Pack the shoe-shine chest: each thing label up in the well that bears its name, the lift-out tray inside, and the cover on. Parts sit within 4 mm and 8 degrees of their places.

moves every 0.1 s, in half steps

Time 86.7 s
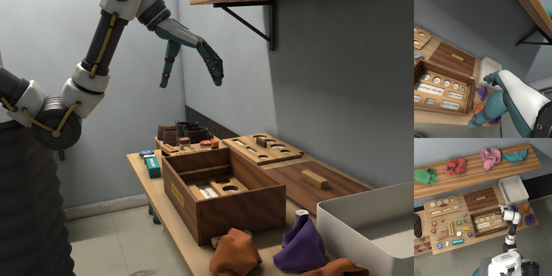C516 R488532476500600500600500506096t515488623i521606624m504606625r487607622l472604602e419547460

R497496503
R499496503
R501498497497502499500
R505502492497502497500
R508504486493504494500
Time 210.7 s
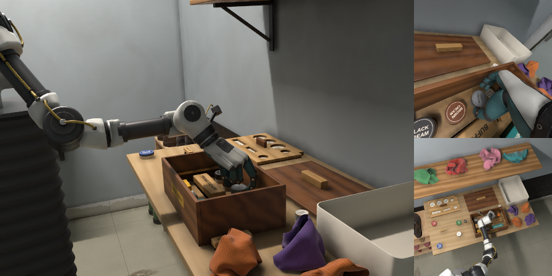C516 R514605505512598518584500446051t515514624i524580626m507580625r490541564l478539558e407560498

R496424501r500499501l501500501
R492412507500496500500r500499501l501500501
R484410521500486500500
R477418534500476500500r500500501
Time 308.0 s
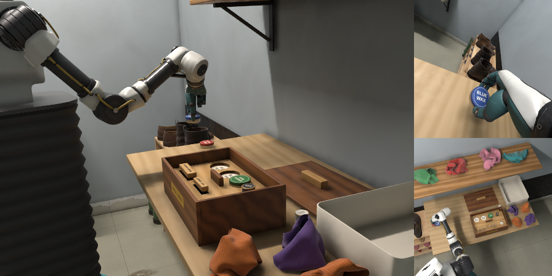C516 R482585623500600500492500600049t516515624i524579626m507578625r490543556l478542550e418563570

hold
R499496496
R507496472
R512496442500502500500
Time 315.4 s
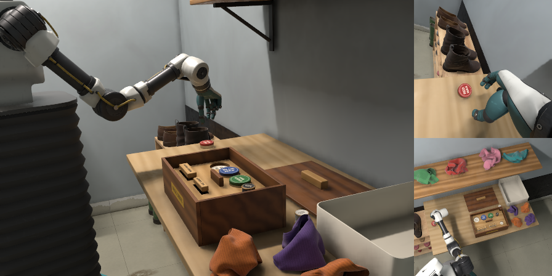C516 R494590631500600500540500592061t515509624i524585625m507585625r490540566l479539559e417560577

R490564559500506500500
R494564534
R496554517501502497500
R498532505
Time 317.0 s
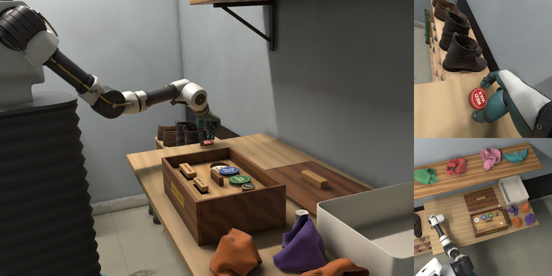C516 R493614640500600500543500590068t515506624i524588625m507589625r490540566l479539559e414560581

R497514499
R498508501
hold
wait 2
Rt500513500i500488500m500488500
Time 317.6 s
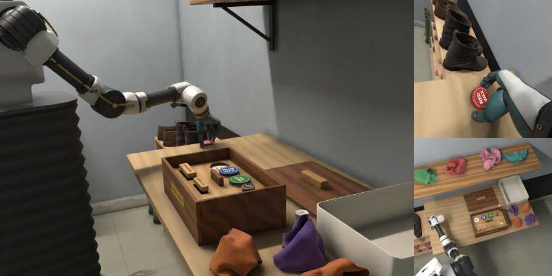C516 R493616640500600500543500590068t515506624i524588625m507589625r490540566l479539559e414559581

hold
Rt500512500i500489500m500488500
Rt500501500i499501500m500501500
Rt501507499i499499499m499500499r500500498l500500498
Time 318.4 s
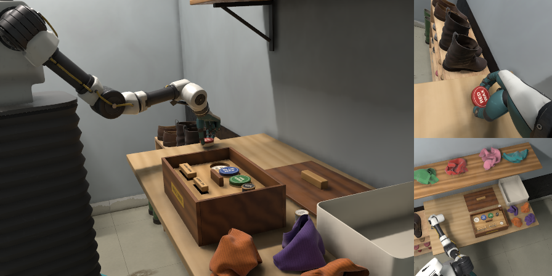C516 R493612640500600500543500590049t515515624i523580625m506580625r490540562l479540556e414560581

R497434497500502500500l500500498
R497416493500504500500t500514498i500492499m500493499r500500497l500500498
R499404485500506500500l500500498
R501400474500512500500
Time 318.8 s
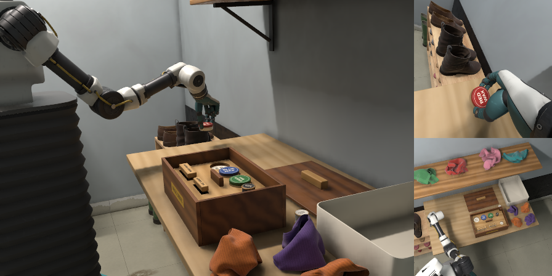C516 R493594637501600501547499588049t515515624i524579625m506579625r490540559l479540554e413560581

R502398461498516501500r500501498l500501498
R502408448498522501500
R503418435500528500500
R505434421500532500500r500501498l500501498
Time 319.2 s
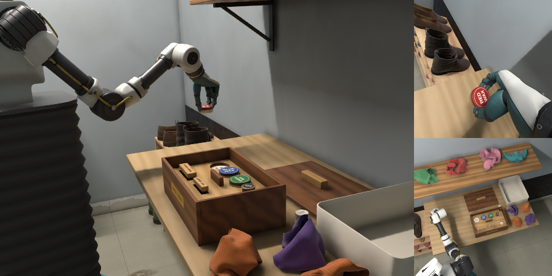C516 R494575624501600500562499578049t515515624i524579625m506579625r490541558l478541552e414561579

R507450416498534501500
R508468414498536501500
R507482416500536500500r500502499
R505490415500538500500
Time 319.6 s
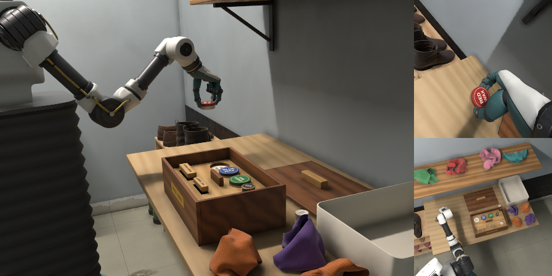C516 R496570605501600500581499558049t515515624i524579625m506579625r490542556l478542551e415565569

R505494415500538500500
R506496414498536501500
R506496414498536501500
R506496414500536500500
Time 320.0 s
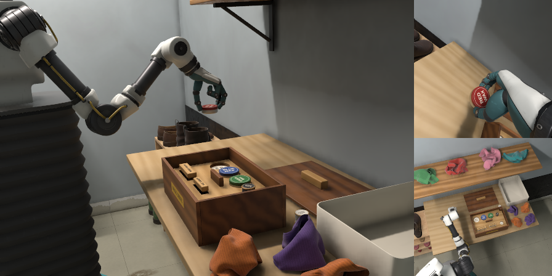C516 R498570587500600500594500534049t515515624i524579625m506579625r490543556l478542551e416568556

R505498415500536500500
R504498413498536501500
R506496414498536501500
R506496414500538500500
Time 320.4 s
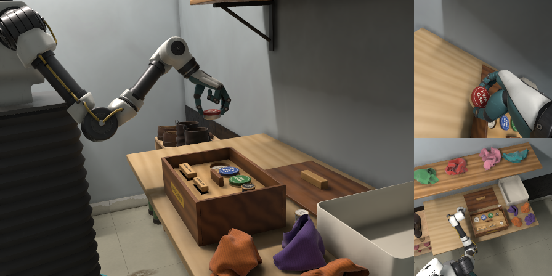C516 R499570570500600500599500510049t515515624i524579625m506579625r490543556l478542551e417569539

R505500415500538500500
R505508417500536500500
R505514417499536498500
R505528417497536499500
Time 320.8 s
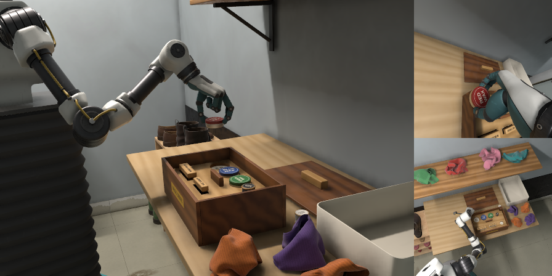C516 R501573548501600500598499478049t515515624i524579625m506579625r490543556l478542551e417565521

R505544417498534501500
R506560430500530500500
R504572447500522500500
R501574468499514498500
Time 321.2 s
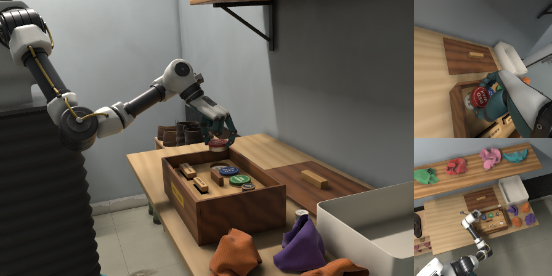C516 R503588534500600500591500459049t515515624i524579625m506579625r490543556l478542551e412563509

R498566484497508499500
R499544496
R498518501
hold
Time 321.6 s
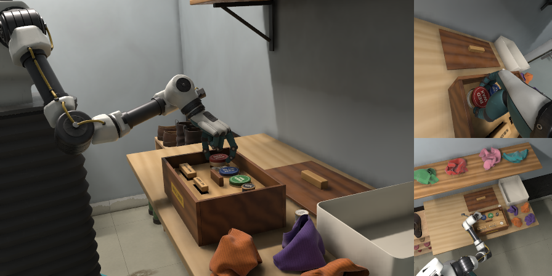C516 R503596533500600499590499457049t515515624i524579625m506579625r490543556l478542551e408566511

hold
hold
R499496503502500499500
R501498504
R501500502
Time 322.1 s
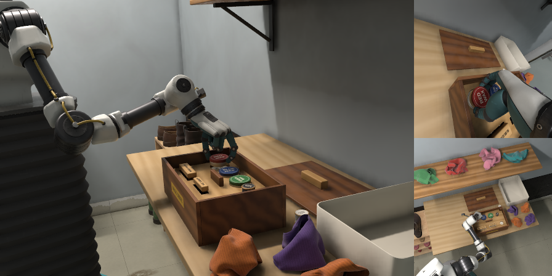C516 R503596533501600500590500457049t515515624i524579625m506579625r490543556l478542551e408566510

R499502503
R496506501
R498510501
R498510501
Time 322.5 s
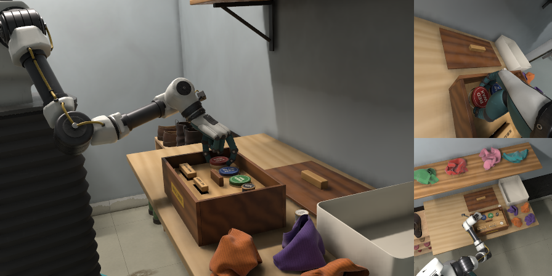C516 R503598533501600500590500457049t515515624i524579625m506579625r490543556l478542551e408567511

R499506503
R499502503
hold
hold
Rt501511499i498494500m501494499
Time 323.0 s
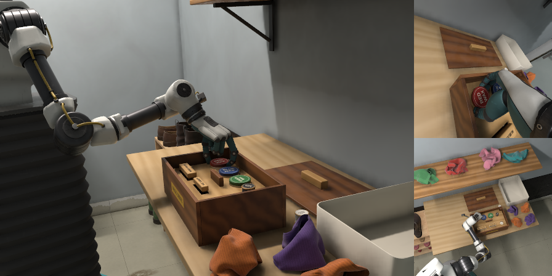C516 R503599533501600500590500457049t515515624i524579625m506579625r490543556l478542551e407567512

Rt500504500i499498500m500498500
Rt500499500i500501500m500501500
Rt500497500i501503500m500503500
Rt500495500i501505500m500505500
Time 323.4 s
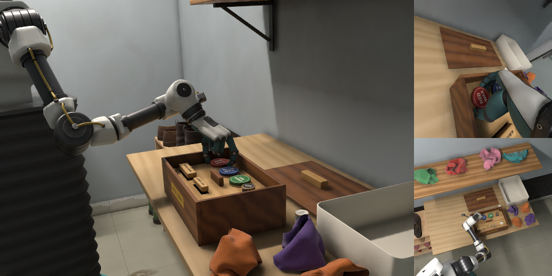C516 R503599533501600500590500457054t514512624i524581625m506581625r490543556l478542551e407567512

Rt500495500i500505500m500505500r500498504l500499504
Rt500497500m500503500r500499503l500499503
R498498501i499501500r500498507l501498506
R498496501r500499504l500499503
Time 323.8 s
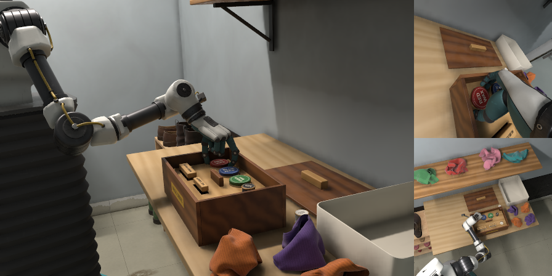C516 R503599533501600500590500457061t514509624i524585625m506585625r490541561l478540555e407567512

R498484501
R499468503r500500502l500500502
R503452503498498501500
R508444504494496502500r500500502
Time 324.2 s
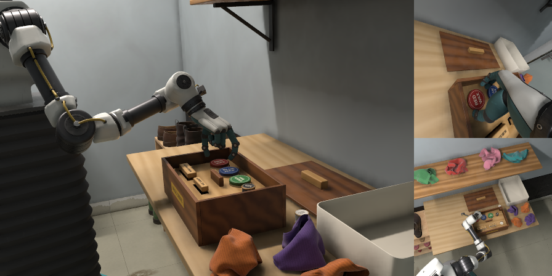C516 R504592533500600499591499458062t514509624i524585626m506585625r490541564l478539558e409565510

R517444504487494505500r500500502l501500502
R524454506482490509500
R531472510476488511500r500500502
R534488511472486511500
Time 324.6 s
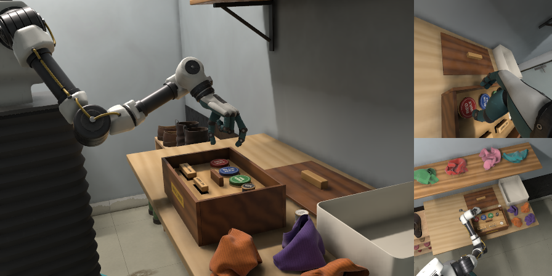C516 R509585534494599484594500465062t514509624i524585626m506585625r490541566l479539559e418564520

R531496510473486508500
R524496508477488507500
R513496506
R503496501496498501500
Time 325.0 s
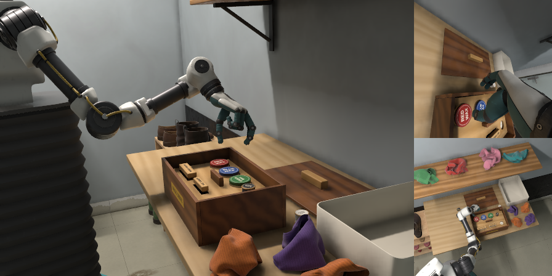C516 R514584535491595471596500472062t514509624i524585626m506585625r490541566l479539560e423564532

R497496499
hold
hold
B505494495
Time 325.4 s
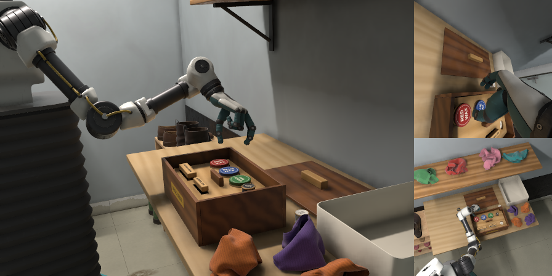C516 R514584534491595471596500472062t514509624i524585626m506585625r490541566l479539560e423564532

B512484488
B520473479
R509506495500500500500 B527463472
B531456468
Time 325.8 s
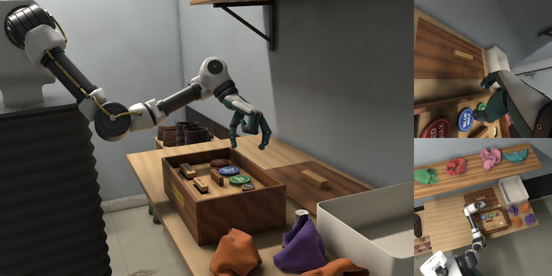C516 R525584516490595471594500465062t514509624i524585626m506585625r490541566l479539560e432564522

B534452465
B534452464
B533454465
B528461470
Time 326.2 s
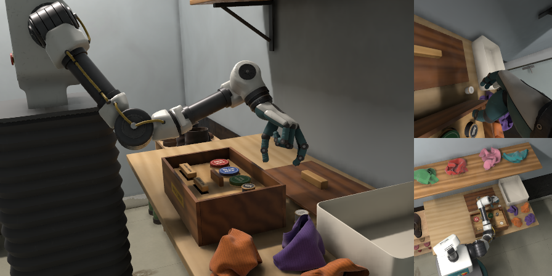C516 R542585486486595473590500456062t514509624i524585626m506585625r490541566l479539560e449564502

B522469476
B515479484
B508490492
hold
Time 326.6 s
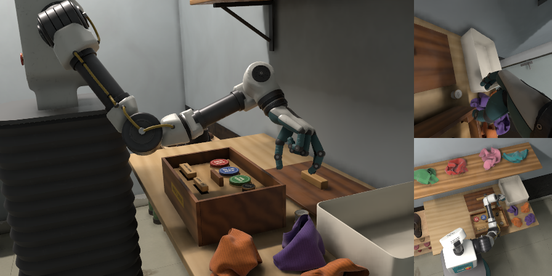C516 R546585475485595473588500452062t514509624i524585626m506585625r490541566l479539560e455564492

hold
hold
hold
hold
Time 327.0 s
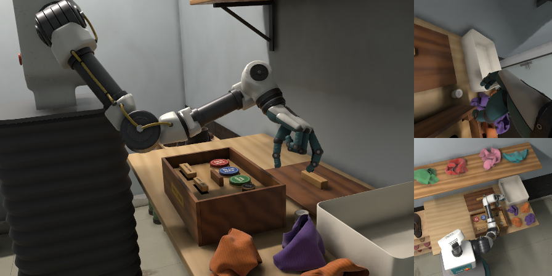C516 R546584476485595473588500452062t514509624i524585626m506585625r490541566l479539560e456564493

hold
hold
hold
R495494504
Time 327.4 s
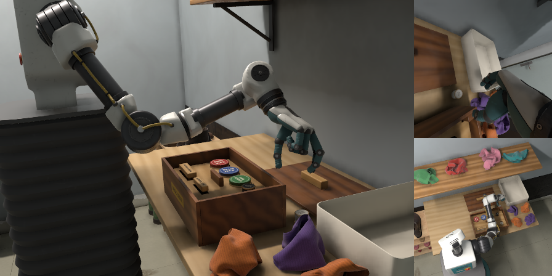C516 R546584476486595473588500452062t514509624i524585626m506585625r490541566l479539560e456564493

R498496501t501504500i500497500m500496500
R506498500494498502500t501506500i500495500m500495500
R515500499489494506500m500495500
R515518501489492506500t500505500i500495500m500495500
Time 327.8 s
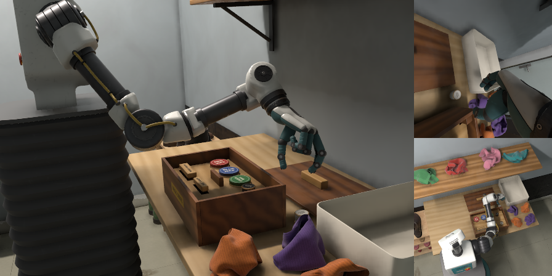C516 R548585475484593468589500454052t515514624i524580626m506580626r490541566l479539560e457563495

R511540500491494504500i500498500m500498500r500500499
R506562500493496503500t500501500i500498500m500498500r499500500
R503574501t500503500i500498500m500497500
R498570501498498501500t500501500i500499500m500499500
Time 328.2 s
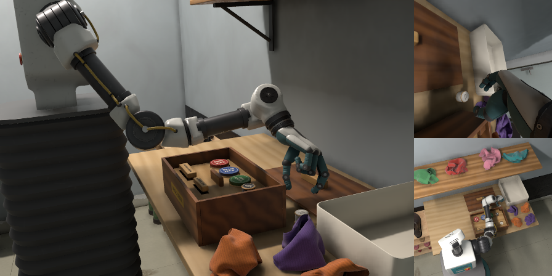C516 R550600475482592464590501457045t515517624i524577626m506577626r490540566l479539560e457565499

R498556501
R499530503t500499500
R498508501
hold
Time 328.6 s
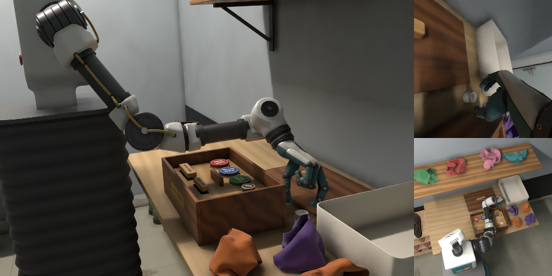C516 R550606475482591464590500457046t515516624i524577626m506577626r490540566l479539560e456566501

R496496501
hold
R498506501
R498516501
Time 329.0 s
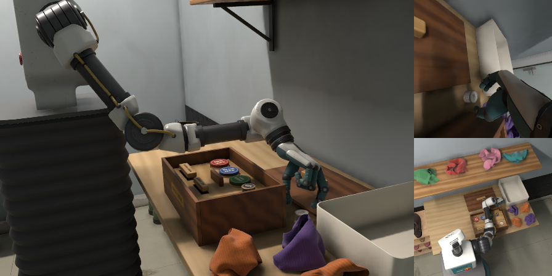C516 R550608475482591464590500457046t515516624i524577626m506577626r490540566l479539560e456566501

R496522501
R496522501499500498500
R498522501
R498522501
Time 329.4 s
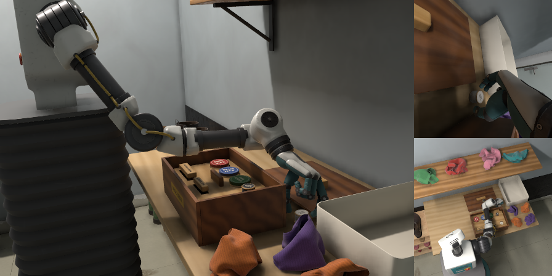C516 R550613475483591463590500457046t515516624i524577626m506577626r490540566l479539560e455566502

R498514501
hold
hold
hold
R496496501t500503500i500496500m500496500
